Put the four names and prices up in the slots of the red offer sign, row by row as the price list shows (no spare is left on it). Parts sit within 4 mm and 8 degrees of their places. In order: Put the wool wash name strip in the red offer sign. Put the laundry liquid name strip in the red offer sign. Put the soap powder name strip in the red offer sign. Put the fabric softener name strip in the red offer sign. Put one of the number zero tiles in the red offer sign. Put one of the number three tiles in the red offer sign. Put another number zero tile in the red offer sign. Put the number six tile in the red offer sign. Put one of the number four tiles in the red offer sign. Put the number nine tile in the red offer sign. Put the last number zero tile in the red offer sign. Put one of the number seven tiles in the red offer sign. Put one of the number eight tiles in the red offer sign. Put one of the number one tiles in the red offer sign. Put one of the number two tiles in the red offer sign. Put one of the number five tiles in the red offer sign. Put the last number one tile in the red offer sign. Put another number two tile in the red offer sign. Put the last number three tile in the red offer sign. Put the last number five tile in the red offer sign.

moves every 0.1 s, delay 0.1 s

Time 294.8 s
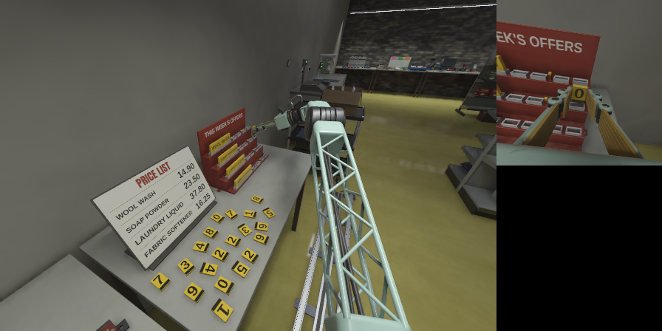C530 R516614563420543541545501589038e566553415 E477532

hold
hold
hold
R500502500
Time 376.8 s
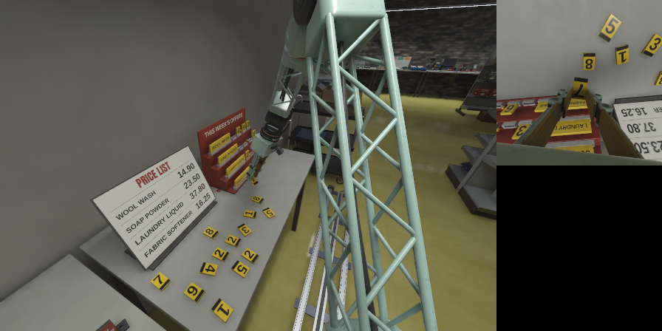C530 R507634458468594516437492423038e538472361 E477532

R513489553515497518500
R511489559515497520500
R508489564516496521500
R504490567517496522500
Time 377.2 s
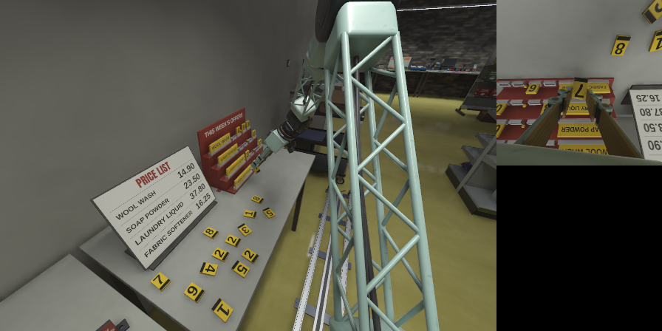C530 R513629479447580529443492418038e551479370 E477532

R500491569518497522500
R497493569518498521500
R493495564516498520500
R492498557515499519500
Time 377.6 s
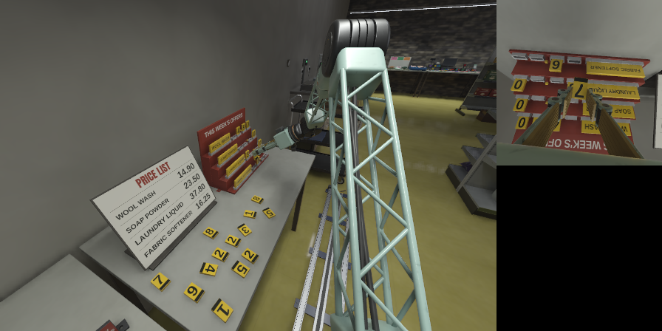C530 R514625507427556538451495413038e562499387 E477532

R491503546512500516500
R492506534509500512500
R493509519506501507500
R496509508
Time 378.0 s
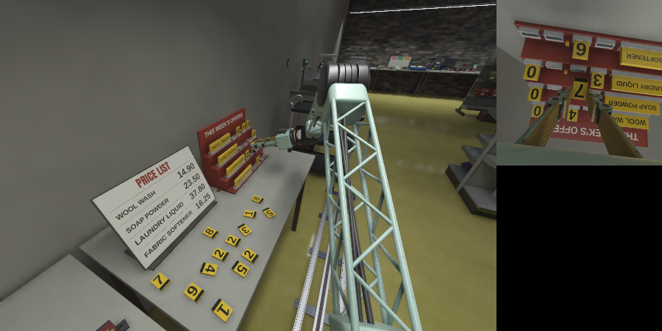C530 R512626526416535542455499411038e567521401 E477532

R496507502502501502500
R497505500
hold
R499501500499500500500
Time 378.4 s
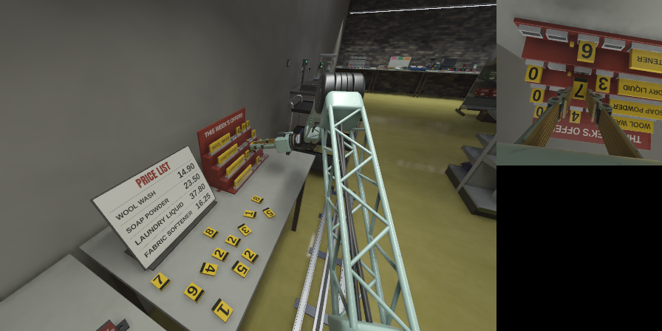C530 R511629529416531544454501411038e567525403 E477532

hold
hold
R499501499
R499502499
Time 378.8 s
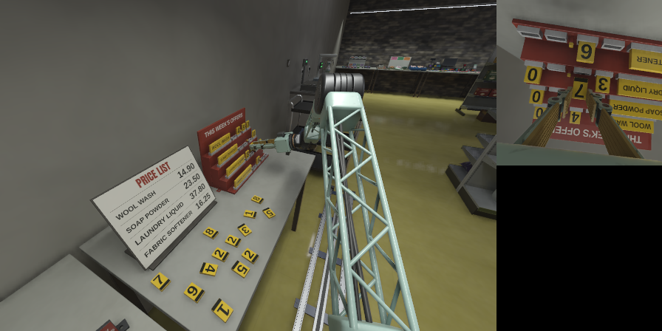C530 R511629529416531544454500411038e567526404 E477532

R500505499
R500507499
R500509500
R500509500
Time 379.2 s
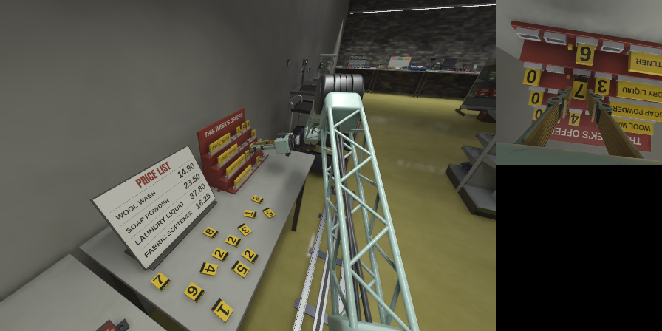C530 R511631528416531544454500411038e567526404 E477532

R500510500
R500511499
R499508500
R500504500
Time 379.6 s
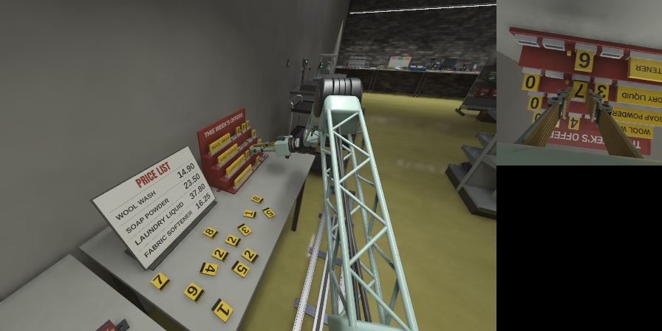C530 R511635528416531544454500411038e568529405 E477532

hold
hold
hold
R500502500500500500510
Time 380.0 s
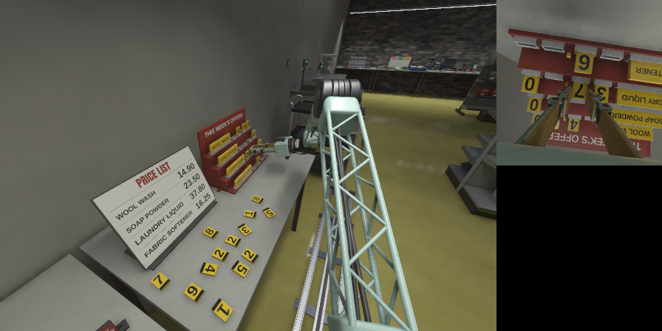C530 R511635529416531544454500411038e567530406 E477532

hold
hold
hold
R500499500
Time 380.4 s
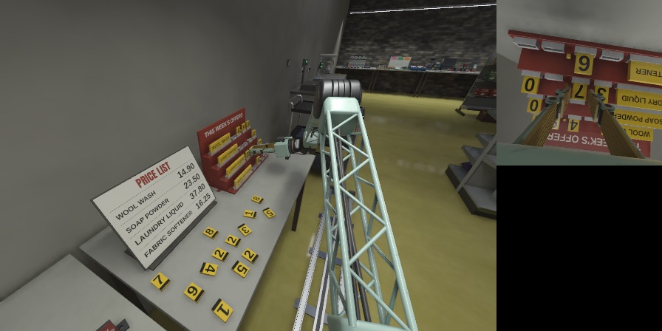C530 R511636528415531544454500411048e568530406 E477532

R502498499
R504497497
R508494494500500499500
R511493491499500498500
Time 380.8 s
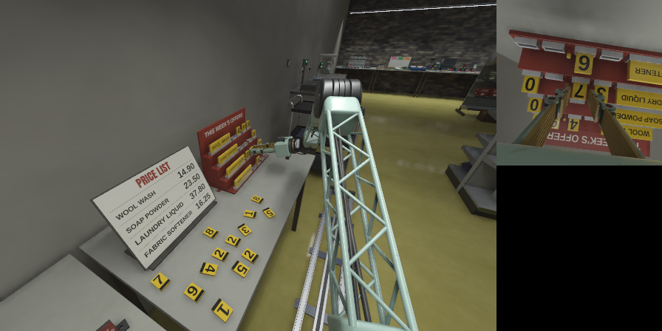C530 R512635528416531544454500411048e568529405 E477532

R513492484497500495500
R512493477495500491500
R508494467491500486500
R504499460488500480500
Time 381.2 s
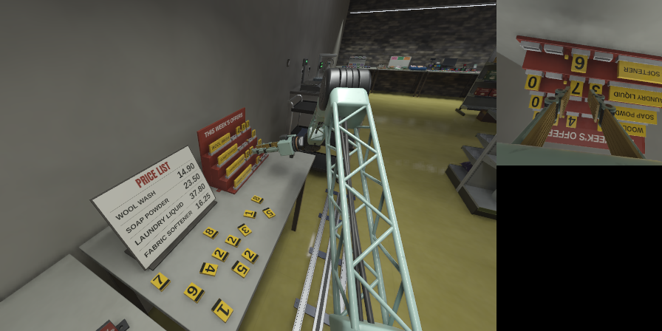C530 R516632522418537544453500412048e569520400 E477532

R498502452485500475500
R496505449484500472500
R494506452484500472500
R495506456485500474500
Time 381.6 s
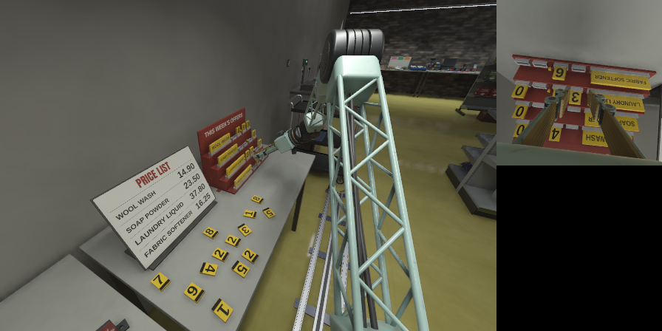C530 R517633503434566536452499413048e560498387 E477532

R495506459485499475500
R495506461486499476500
R494506463486500477500
R493507462486500477500
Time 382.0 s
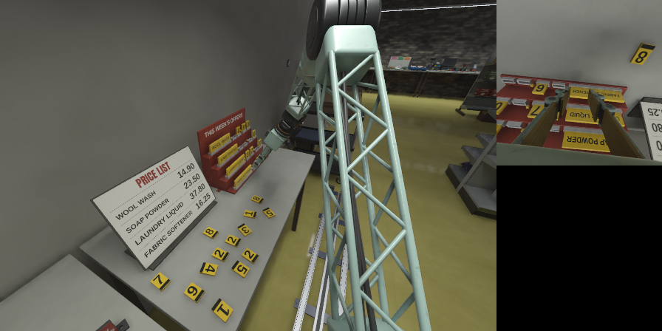C530 R515636486459589522451499413048e546485376 E477532

R493507462486500477500
R493509460486500476500
R493510455485500473500
R493512451483501471500
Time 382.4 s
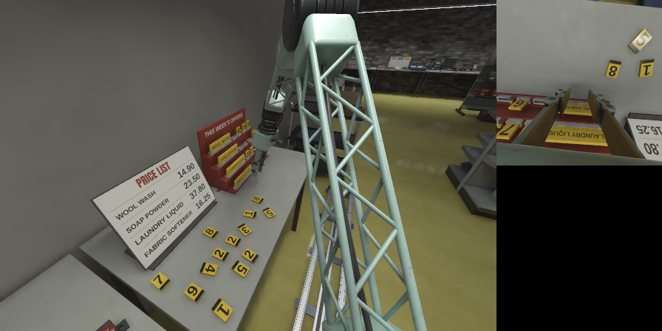C530 R512639469487599506449498414048e532482373 E477532

R493513453484501471500
R494514459485501474500
R495514467488500479500
R497514476491500485500
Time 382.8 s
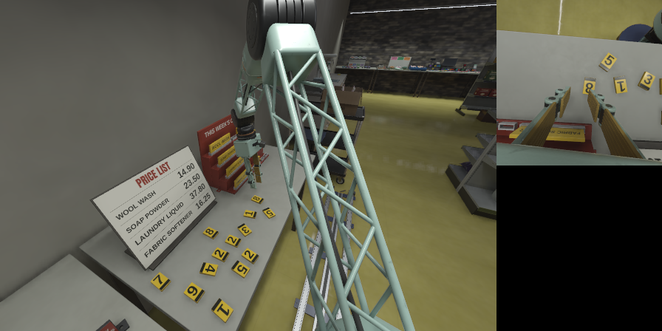C530 R509644451523596486448500415048e513487374 E477532

R498512485494500490500
R499510493496501495500
R499508497
hold
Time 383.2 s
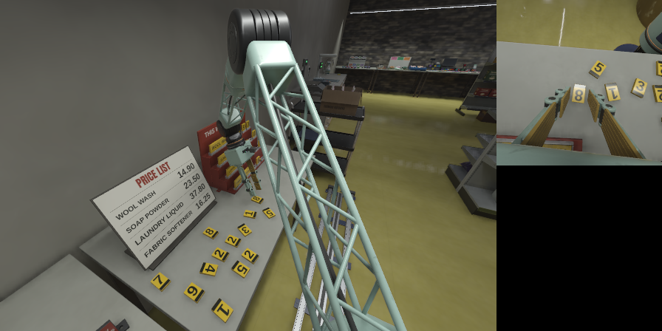C530 R508649443537590478448501415048e505493378 E477532

R500502500
hold
hold
hold
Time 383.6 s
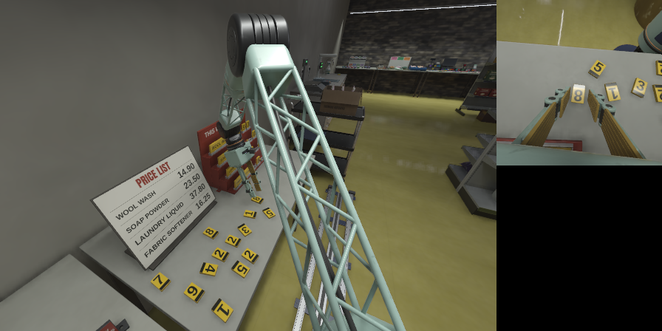C530 R508650443537590477447500415048e504495379 E477532

R500503500
R500507500
R500512501
R500515501500500499500
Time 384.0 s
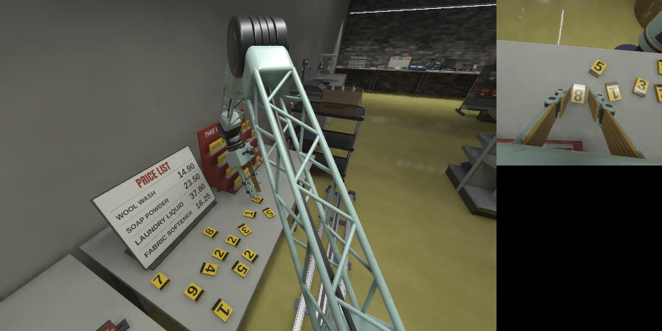C530 R508652443537590477447500415048e504495380 E477532

R500515501
R500513500
R500508500
R500505500
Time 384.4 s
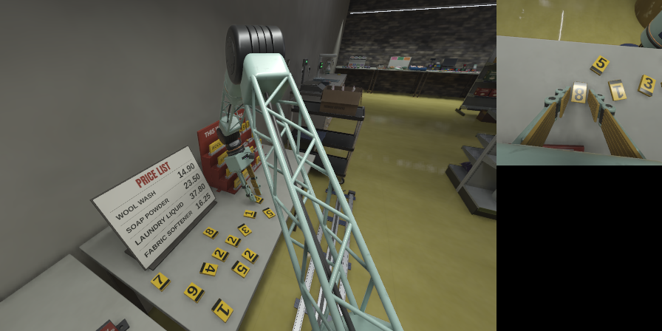C530 R508657444538590477447500415048e503499382 E477532

hold
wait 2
R500500500500500500489
hold
hold
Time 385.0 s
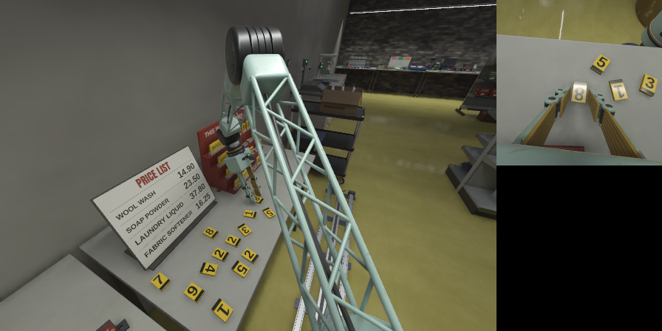C530 R508658444538590477447500415048e503500383 E477532

hold
hold
R500500500500500500497
hold
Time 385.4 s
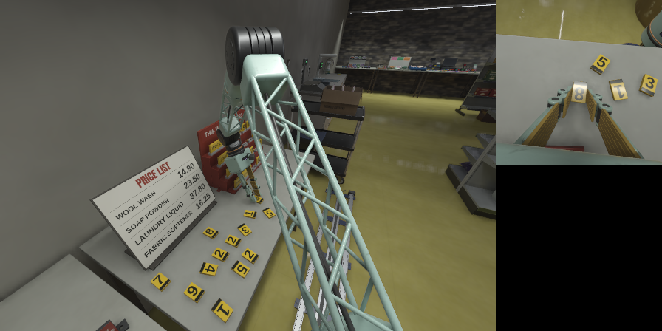C530 R508658444538590477447500415038e503500383 E477532

hold
R500500500500500500496
R500500500500500500508
hold
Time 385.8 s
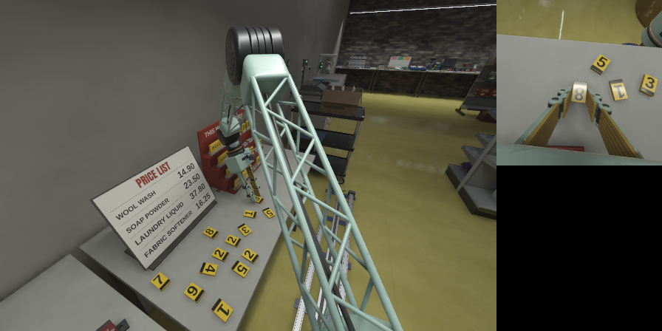C530 R508658444538590477447500415037e503500383 E477532

hold
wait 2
R500497500
R500494501500500501500
R501488504501500502500
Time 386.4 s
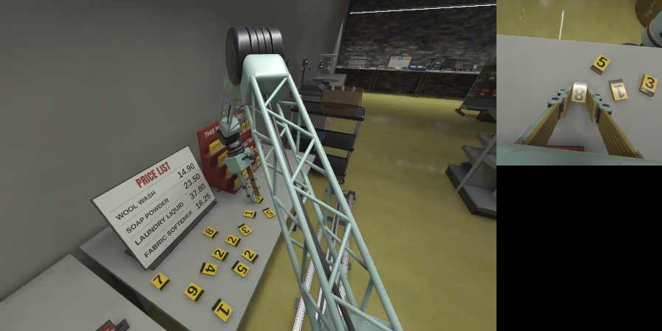C530 R508658443538590477447500415038e503500383 E477532

R504483508502500504500
R507477516504499508500
R510474526506499512500
R513473537509500517500
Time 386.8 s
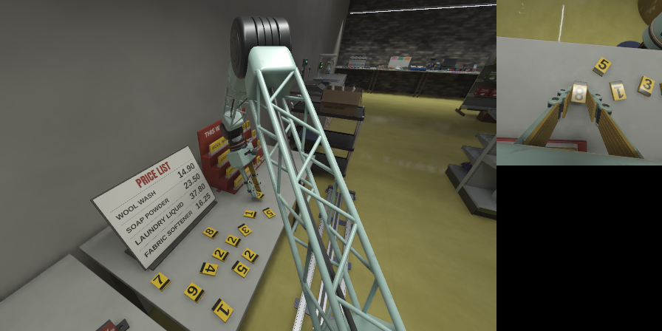C530 R510651447533592480448500415038e507494380 E477532

R516474546511500521500
R517474553513499524500
R515475558515499526500
R513478561516500527500
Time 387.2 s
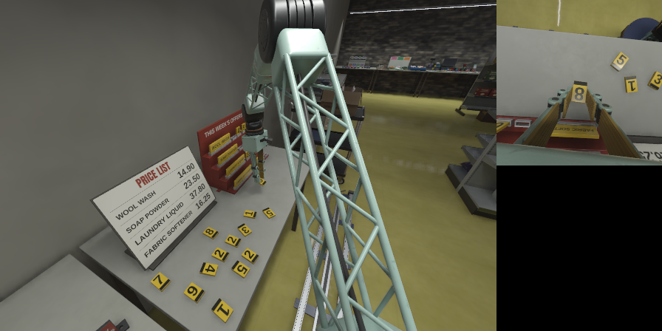C530 R516640465508599492449497414038e524487377 E477532

R512480562517500527500
R510483563517499526500
R508485563516500526500
R505488564516500526500
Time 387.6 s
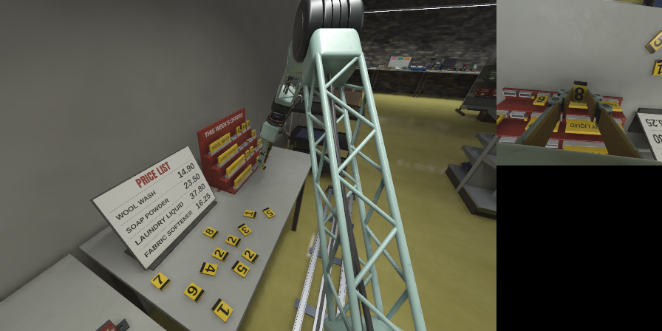C530 R520631490473596512451497413038e543488380 E477532

R503489565516500527500
R500491566517500527500
R498494566517500527500
R495496563516501525500
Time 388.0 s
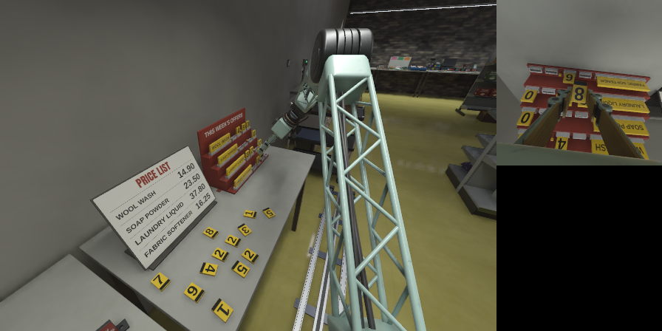C530 R522627516444578527453497412038e558503391 E477532

R494500558515501523500
R494504546512501519500
R495508534510502515500
R496508520507502510500
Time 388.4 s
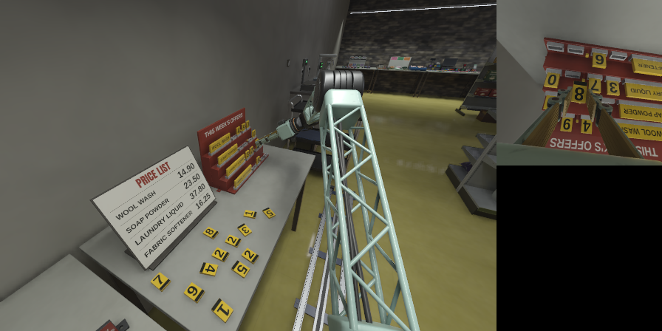C530 R520626539424554537455498411038e567526404 E477532

R497509511504502506500
R498508503
R499506500
R499503500
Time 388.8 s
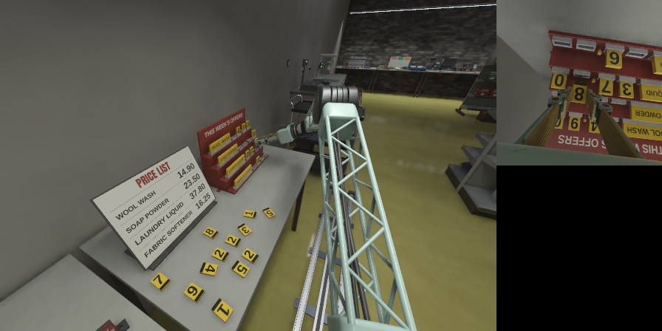C530 R519629544420544541454500411038e569535408 E477532

R500501500
hold
hold
R500501500
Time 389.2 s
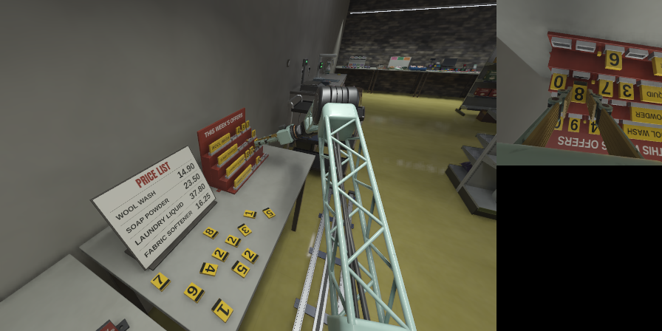C530 R519630544420544541454500411038e569535408 E477532

R500503500
R501505500
R501507500
R501509499
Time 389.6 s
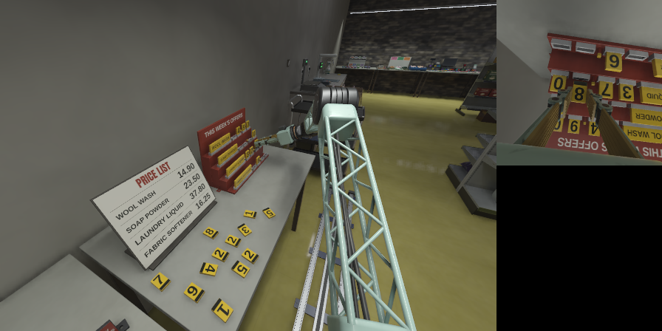C530 R519632544420544541454500411038e569536408 E477532

R500510500
R500510500
R500509500500500499500
R500507500
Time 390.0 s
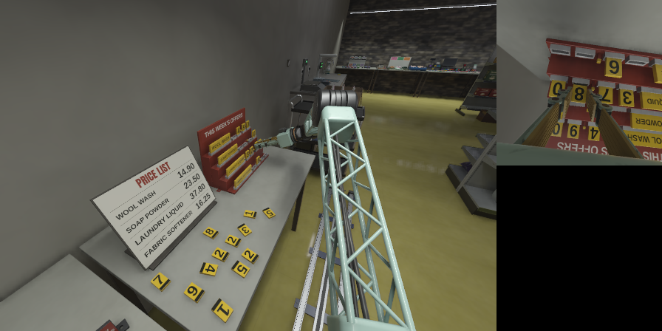C530 R519635544420544541454500411038e569538409 E477532

R500504500
R500502500
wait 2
R500502500500500500510
hold
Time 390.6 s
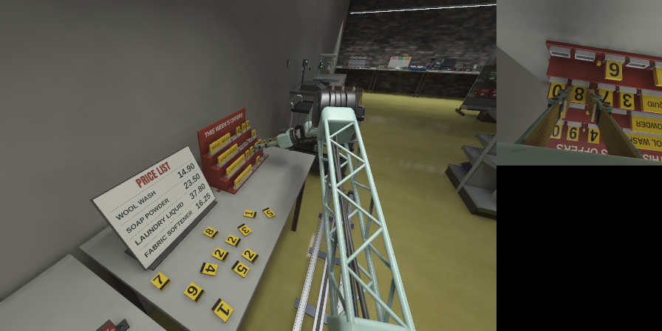C530 R520637544420544541454500411038e569539410 E477532

hold
hold
hold
hold
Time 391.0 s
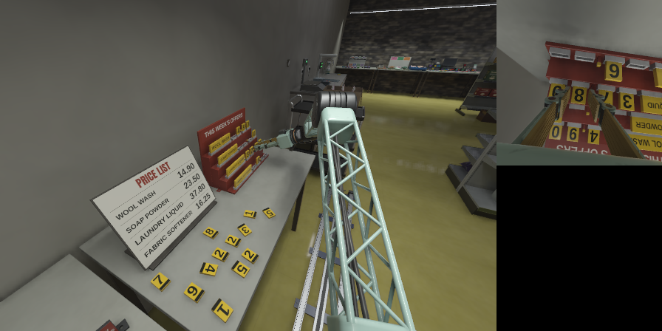C530 R520637544420544541454500411048e569539410 E477532

R501499499
R502498498
R506495496
R509492494500500499500
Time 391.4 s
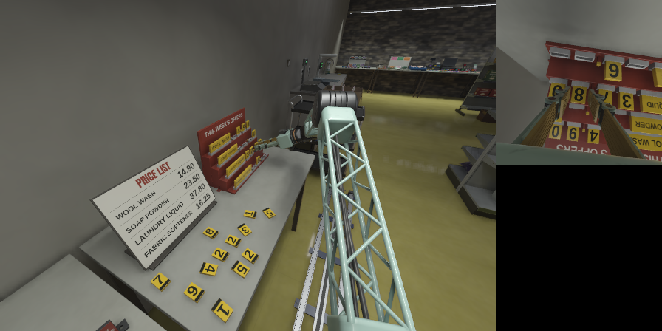C530 R520637544420544542454500411048e569539409 E477532

R510490487499500497500
R509490477497499494500
R505491466495499489500
R500495456493498484500
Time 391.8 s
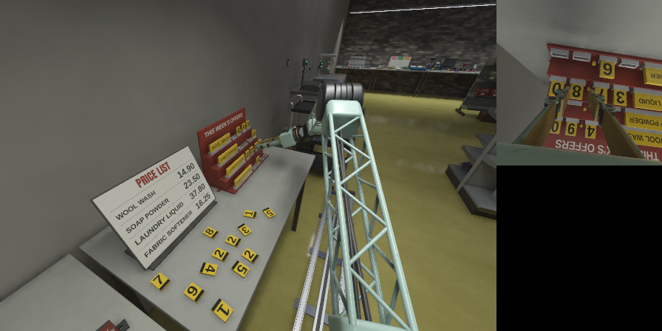C530 R523633539422547541454501411048e570531405 E477532

R493498447492497480500
R490502441490497477500
R486503437489496475500
R485504436488496474500
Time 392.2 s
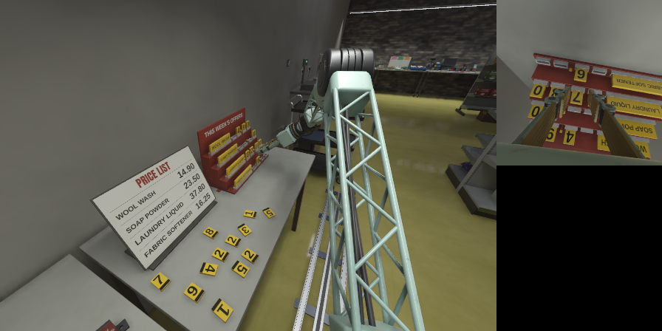C530 R522633518435567536455504411048e562507393 E477532

R485505437488496474500
R484506437487496474500
R484506438488496474500
R484506439488497474500
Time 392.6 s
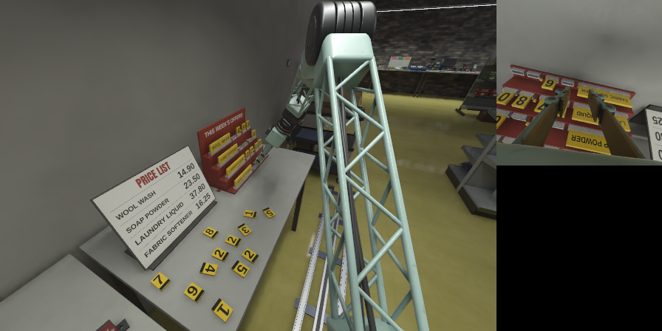C530 R516635492460589523460506409048e547488379 E477532

R484506439488497474500
R484507438488497474500
R484508437488497474500
R484508438488497474500
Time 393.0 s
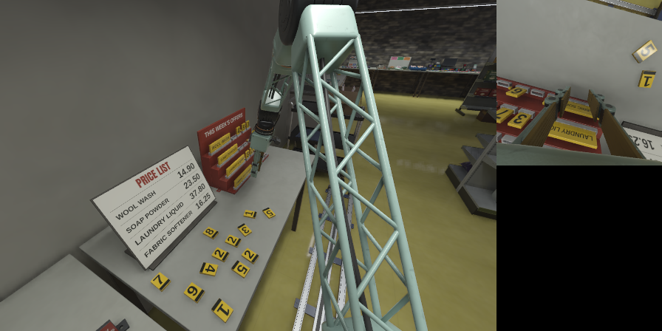C530 R510637466491599510465506407048e529478368 E477532

R484509439488498474500
R485510439488498475500
R486511440489498476500
R486511445490498477500
